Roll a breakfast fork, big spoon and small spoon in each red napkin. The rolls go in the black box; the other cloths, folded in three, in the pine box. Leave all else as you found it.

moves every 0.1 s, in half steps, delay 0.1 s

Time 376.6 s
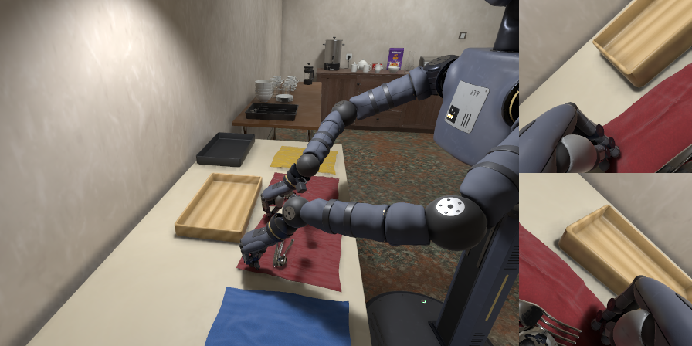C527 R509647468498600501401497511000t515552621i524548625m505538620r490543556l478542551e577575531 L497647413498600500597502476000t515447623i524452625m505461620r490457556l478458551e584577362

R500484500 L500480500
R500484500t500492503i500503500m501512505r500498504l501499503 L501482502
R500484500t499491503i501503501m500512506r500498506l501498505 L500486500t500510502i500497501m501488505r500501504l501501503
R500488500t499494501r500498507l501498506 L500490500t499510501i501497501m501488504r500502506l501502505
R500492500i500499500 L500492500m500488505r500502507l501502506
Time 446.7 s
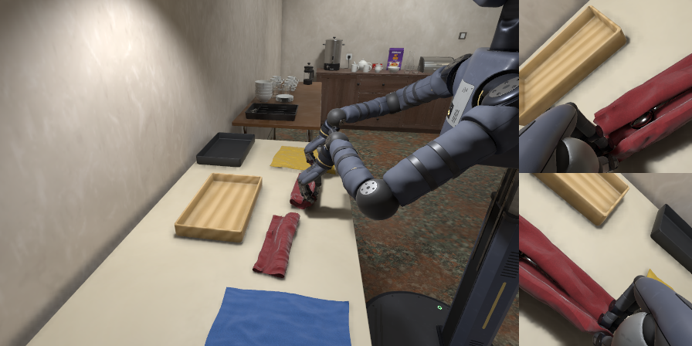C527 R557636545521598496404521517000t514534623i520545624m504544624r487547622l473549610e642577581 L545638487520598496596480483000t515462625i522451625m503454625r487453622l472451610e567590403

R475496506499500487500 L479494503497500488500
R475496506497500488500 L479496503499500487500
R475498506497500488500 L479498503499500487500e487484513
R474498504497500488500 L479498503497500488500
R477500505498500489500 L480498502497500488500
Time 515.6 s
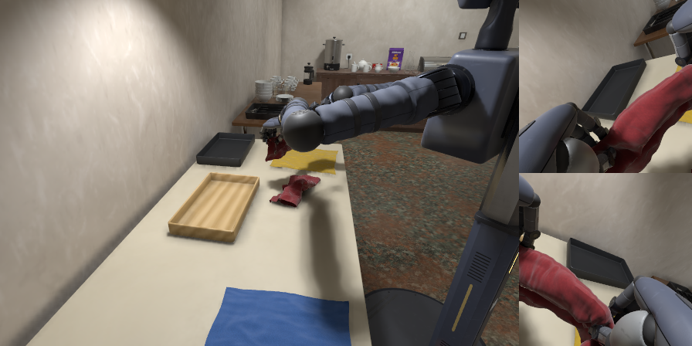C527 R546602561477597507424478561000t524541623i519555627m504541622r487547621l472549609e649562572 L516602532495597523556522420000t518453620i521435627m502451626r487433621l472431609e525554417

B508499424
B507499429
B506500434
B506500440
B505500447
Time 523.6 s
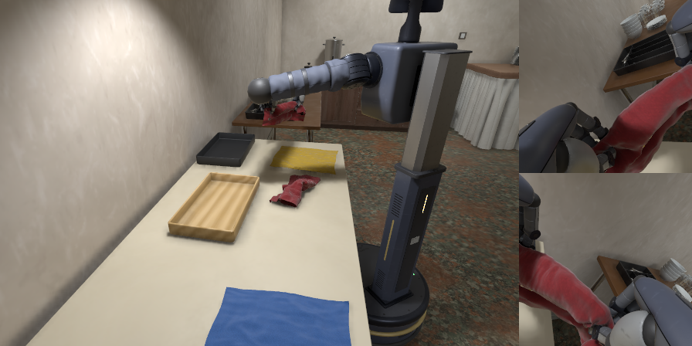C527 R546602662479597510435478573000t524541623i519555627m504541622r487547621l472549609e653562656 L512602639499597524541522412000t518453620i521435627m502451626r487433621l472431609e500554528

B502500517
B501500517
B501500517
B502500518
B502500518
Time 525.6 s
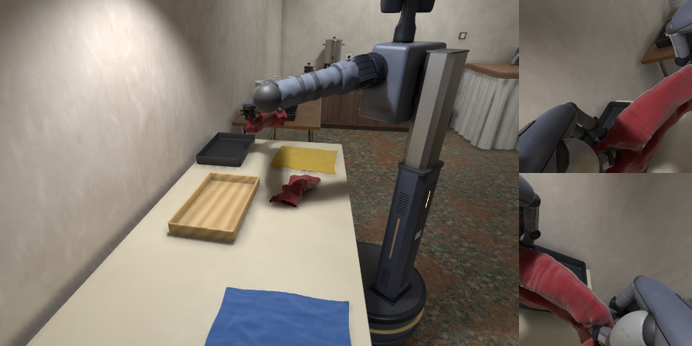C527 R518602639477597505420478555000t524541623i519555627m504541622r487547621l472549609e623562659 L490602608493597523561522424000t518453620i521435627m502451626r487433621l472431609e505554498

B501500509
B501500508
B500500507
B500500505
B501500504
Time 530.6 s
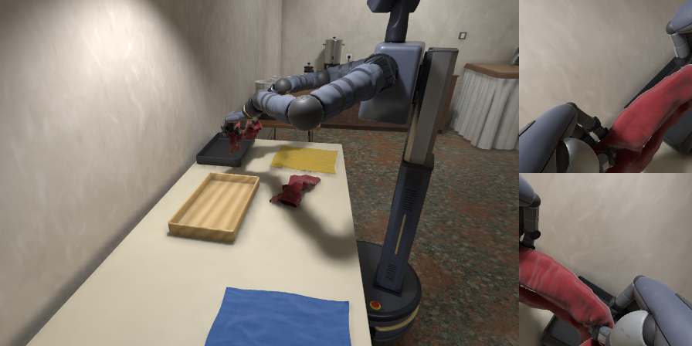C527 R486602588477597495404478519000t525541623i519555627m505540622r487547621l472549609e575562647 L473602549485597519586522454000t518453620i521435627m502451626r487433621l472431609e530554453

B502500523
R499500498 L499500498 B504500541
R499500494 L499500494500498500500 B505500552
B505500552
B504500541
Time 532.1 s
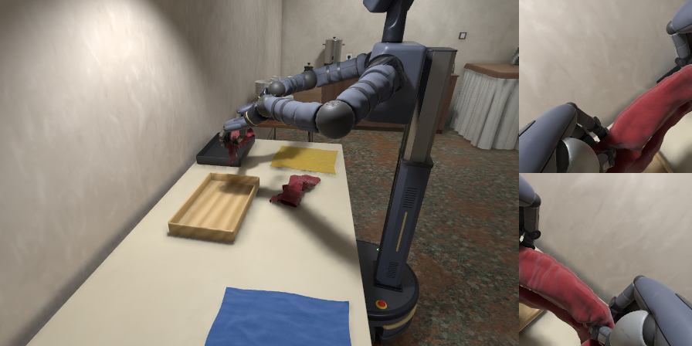C527 R479602563478597491402478502000t525541623i519555627m505540622r487547621l472549609e556563636 L474602522482597515593522471000t519453620i521435627m503451626r487433621l472431609e547554438

hold
R500506500e500506500 L500506500e500506500
R500520500e500520500 L500520500e500522500
R500538500e500536500 L500538500e500536500
R500548500e500546500 L500548500e500544500
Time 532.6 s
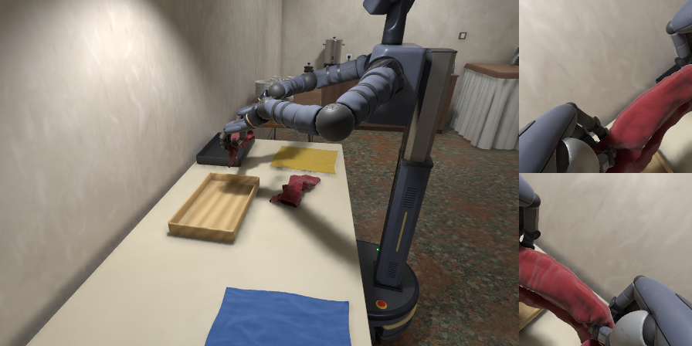C527 R479605563478597491402478502000t525541623i519555627m505540622r487547621l472549609e556564636 L474605522482597515593522471000t519453620i521435627m503451626r487433621l472431609e547556438

R500548500e500548500 L500548500e500546500
R502542499e500544500 L500542500e500546500
R503528501e498534501 L502528499e500536500
hold
hold
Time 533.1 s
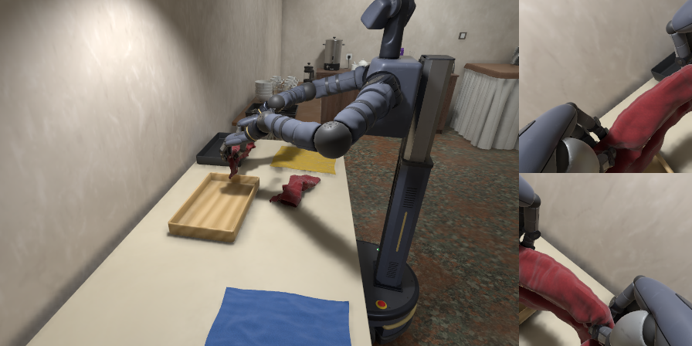C527 R479616562478597491402478502000t525541623i519555627m505540622r487547621l472549609e556576636 L473616522482597515593522471000t519453620i521435627m503451626r487433621l472431609e547567438

L501498502
hold
R500502500
L500500500
hold
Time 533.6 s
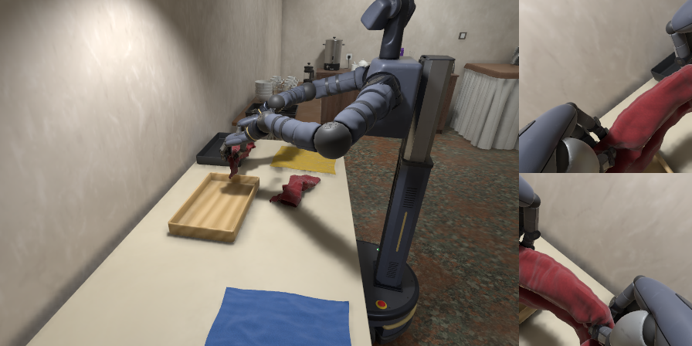C527 R479616563478597491402478502000t524541623i519555627m505540622r487547621l472549609e556576636 L474616522482597515593522471000t519453620i521435627m503451626r487433621l472431609e547567438

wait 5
R501498509 L498498508
R498498520501500502500 L496498521501500502500
R493498539 L492498537
R490500553500500504500 L490498553500500504500
R489498563500500504500 L488498561500500504500
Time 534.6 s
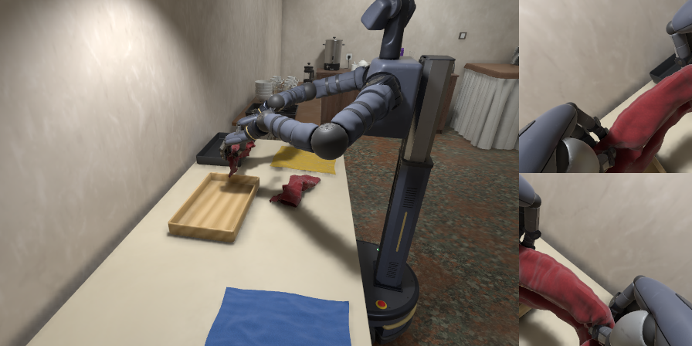C527 R479615566477597492403477502000t525541623i519555627m505540622r487547621l472549609e557576639 L473616526481597516593523471000t519453620i521435627m503451626r487433621l472431609e544569440

R490498565500500504500 L488498566500500504500
R488498566500500504500e521492543 L485496565501500506500
R488498566501500506500e519490540 L487496564501500506500
R488498566501502506500 L488498566501502506500
R491498566 L488498566
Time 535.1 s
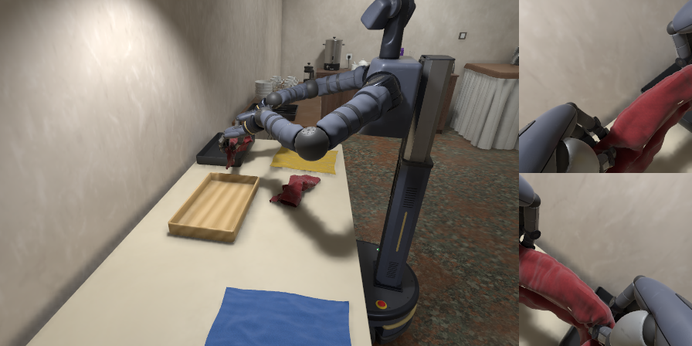C527 R475615583473596492404473502000t525541623i519555627m505540622r487547621l472549609e563575650 L469615543476596516592527471000t519453620i521435627m503451626r487433621l472431609e535575453

R488498566500500504500 L485498565500500504500
R488498566501500506500 L487498564501500506500
R488500566503500505500 L488500566501500506500e475510555
R490500565503500505500 L488500566501500506500
R488502566501500506500e522492529 L487500564501500506500
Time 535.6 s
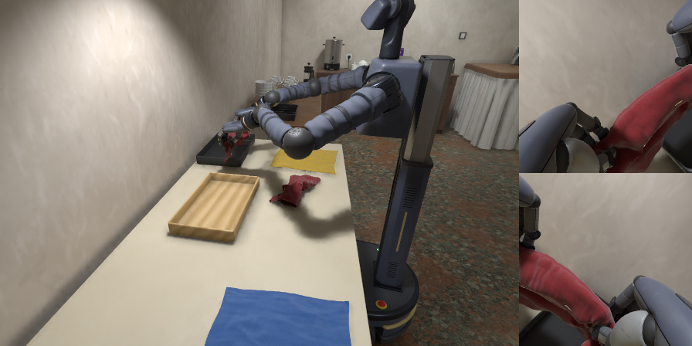C527 R472615601468595494405468503000t524541623i519555627m505540622r487547621l472549609e569575660 L465615560472595517590532470000t519453620i521435627m503451626r487433621l472431609e527580467

R488504566500500504500e524494528 L488504566501500506500
R488502566501500506500e522494524 L488504566501500506500
R490506565501500506500 L490504565501500506500
R490506565501500506500 L490504565501500506500
R490504565500500504500 L489506563501500506500
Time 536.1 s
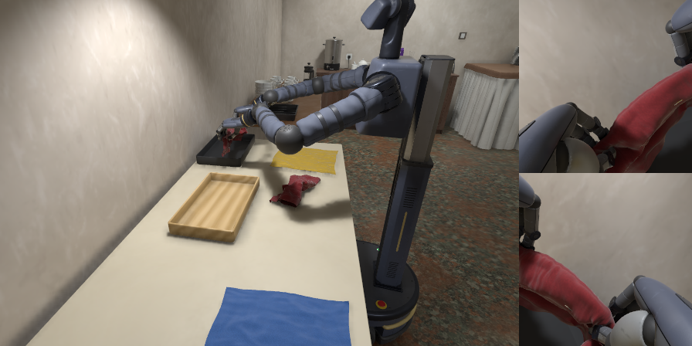C527 R468616618463593495407463503000t524541623i519555627m505540622r487547621l472549609e575574667 L462616578468593518588537470000t519453620i521435627m503451626r487433621l472431609e523583483

R487504564501500506500 L487504564501500506500
R488506561501500506500 L488506561501498506500
R492510552501500506500 L492510552501498506500
R494514544 L495516543e500504542
R495520531502500503500 L495520531502500503500
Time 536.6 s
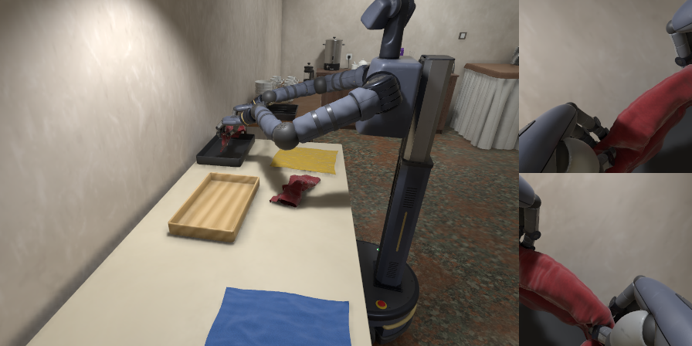C527 R465618634459591495409459503000t524541623i519555627m505540622r487547621l472549609e580574670 L458618594463591519586541471000t519453620i521435627m503451626r487433621l472431609e522586500

R496524524502500503500 L495522522503500505500
R497526518502500503500 L496526516
R498524515 L497526514499500503500
R497524511499500503500e500508496 L496522509499500503500
R497522507 L496520505
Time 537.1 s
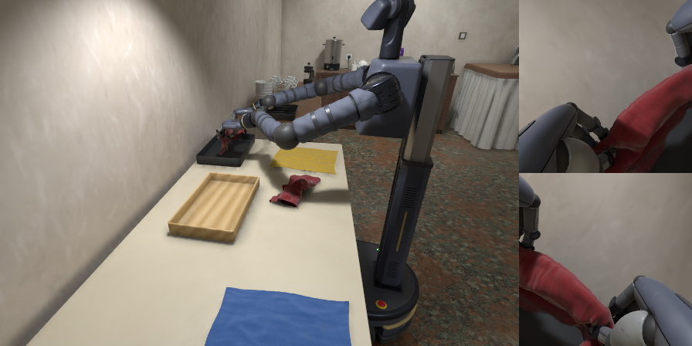C527 R464624641456590496410456502000t524541623i519555627m505540622r487547621l472549609e581578670 L457624600460590520585544471000t519453620i521435627m503451626r487433621l472431609e523589506

R497520502 L495520503
R497520502 L496520500
R497514502 L497514499
R498508501 L497508499
hold
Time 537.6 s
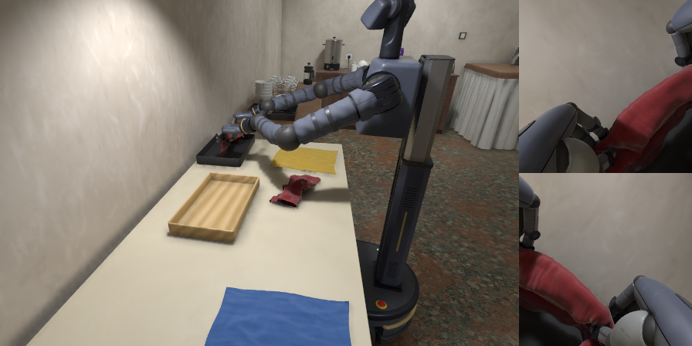C527 R463629642455589496410455502000t525541623i519555627m505540622r487547621l472549609e580580669 L456630601459589520584545471000t519453620i521435627m503451626r487433621l472431609e525591508

hold
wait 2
R500502500 L500502500
R498504501 L500504500
R498510501 L498510501
R497514502 L497512502
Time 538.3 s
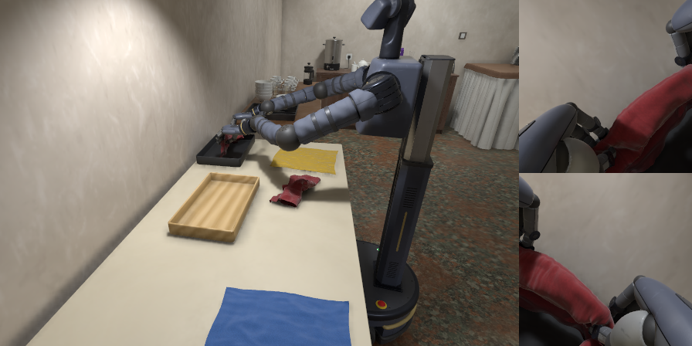C527 R462630642455589496411455503000t524541623i519555627m505540622r487547621l472549609e580580668 L456631601459589520584545471000t519453620i521435627m503451626r487433621l472431609e525591509

R495516503 L495516503
R495516503 L494516501
R492516502 L491516501
R489514502501500502500 L489514502501500502500
R488514503 L487514501
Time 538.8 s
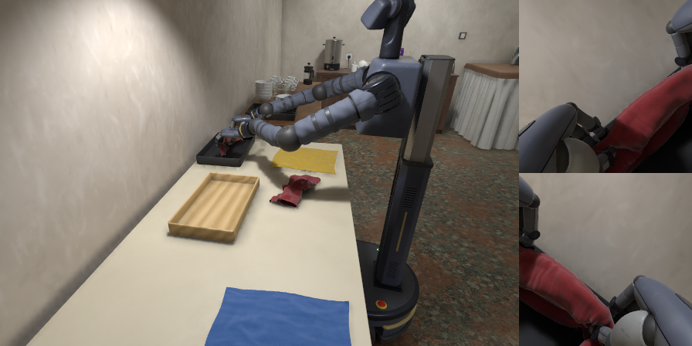C527 R461634643455589496410455502000t524541623i519555627m505540622r487547621l472549609e579582666 L454635602459589520584545471000t519453620i521435627m503451626r487433621l472431609e526592511

R486514504501500502500 L485512502501500502500
R486512504 L485512502
R488512503501500502500 L487512501501498502500
R488512503 L487512501
R488512503501500502500 L488510503501500502500
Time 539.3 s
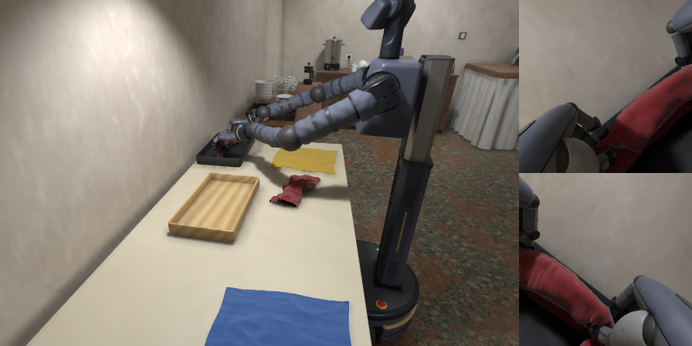C527 R457638644454589496411454502000t524541623i519555627m505540622r487547621l472549609e576584662 L450639603458589520584546471000t519453620i521435627m503452626r487433621l472431609e527593514

R489510502 L489510502499500503500
R491510501501498502500 L488510500
R490510503 L489510502501500502500
R490510503501500502500 L491510501
R492508502 L493508500
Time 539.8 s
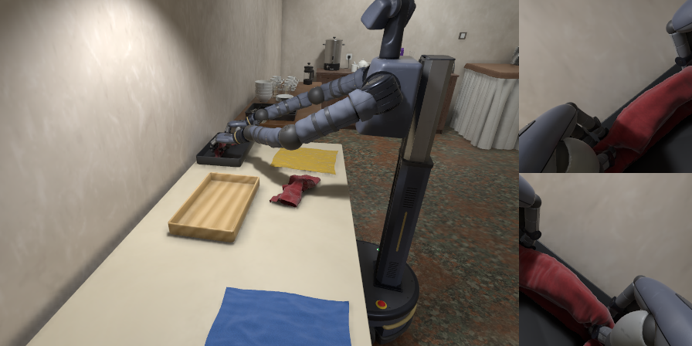C527 R454641644453588496412453502000t525541623i519555627m505540622r487547621l472549609e573585658 L447641604457588520583548471000t519453620i521435627m503452626r487433621l472431609e528594518

R496506500 L496506500
L497502499
hold
hold
R500500500
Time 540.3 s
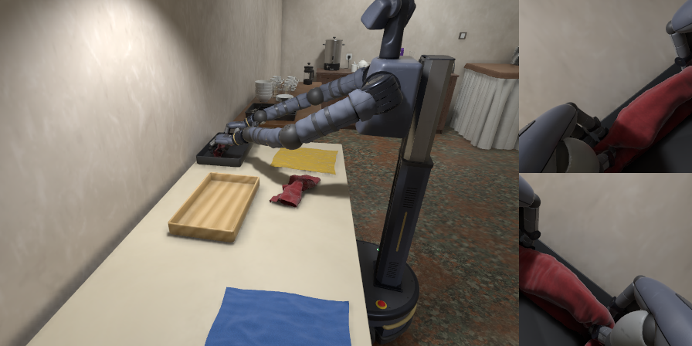C527 R452642644453588497412453502000t525541623i519555627m505540622r487547621l472549609e571586656 L446643604456588521583548471000t519453620i521435627m503452626r487433621l472431609e528594520

R498500501 L497500499
R497502502 L496502500
R494502501 L494504501
R494504501 L493504500
R494502501 L493502500
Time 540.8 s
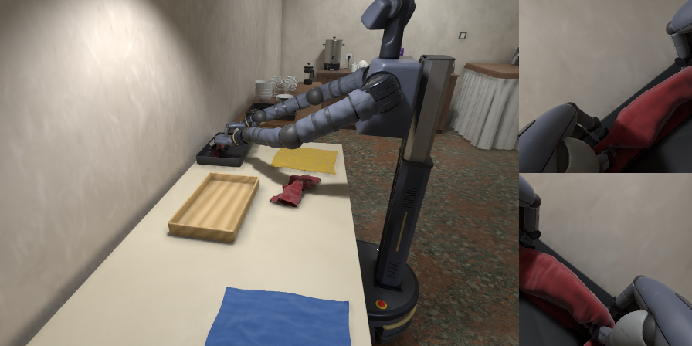C527 R452643644453588497412453502000t525541623i519555627m505540622r487547621l472549609e570586655 L445644604457588521583548471000t519453620i521435627m503452626r487433621l472431609e529594521

R496502500 L495502499
R497502502 L496502500
hold
hold
hold
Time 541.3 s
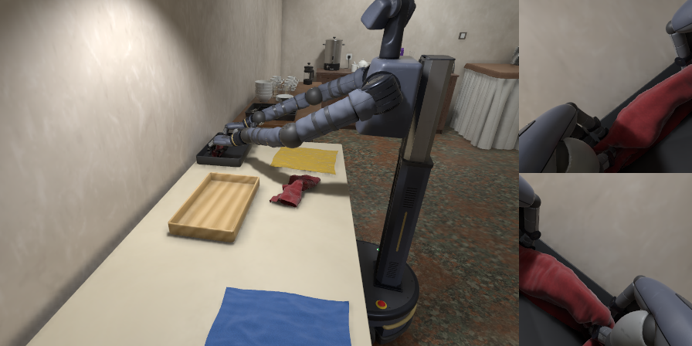C527 R450644645453588497412453502000t525541623i519555627m505540622r487547621l472549609e569585653 L444644604457588521583548471000t519453620i521435627m503452626r487433621l472431609e529593522

hold
hold
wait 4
Rt497520491i500480492m500501500r500501500 Lt496515505i500506498m501491500r500506500l500506500
Rt494507496i501492497m499512503r499510502l498508502 L502498499499500498500t495528505i500497497m502478499r500498500l500498500
R502498499499500498500t491485501i502514500m499527505r498523502l497525502 Lt494540503i500487497m503469498r500489500l501488500
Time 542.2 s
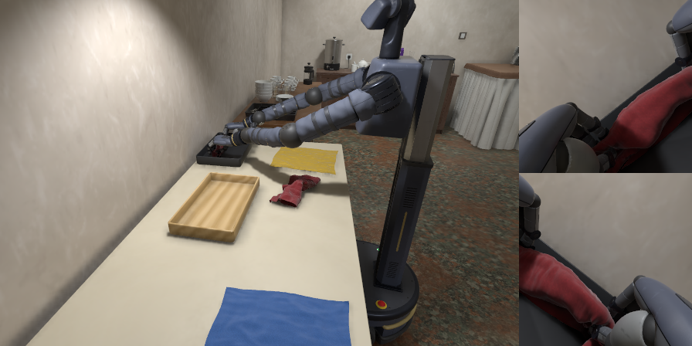C527 R450644645453588497412453502000t525541623i520555627m505541622r487548621l472550610e569585653 L444644604457588521583548471000t518458622i521437627m503448625r487436622l472434609e529593522

R502496499500500496500t490472502i500528500m500536504r499533501l500533500 L503500501500500496500t496545498i499478498m502473498r501484500l499481500
R499496498499500494500t492469501i500526499m500526501r500522499 L503502501499500494500t498538495i500483500m500483500r501488500l501486500
R499498498499500494500t497478500i500518498r502510498l502512498 L503506501499500494500t499530495i500492501m499493501r500491500l500493500e493490500
R499500498499500494500i500506498m500509499r502506499l501506498 L503512498499500494500t500519496e493492500
R500502500499500494500t499493499l501503499 L502512499499500494500t501513498m499501501l500499500e498498501
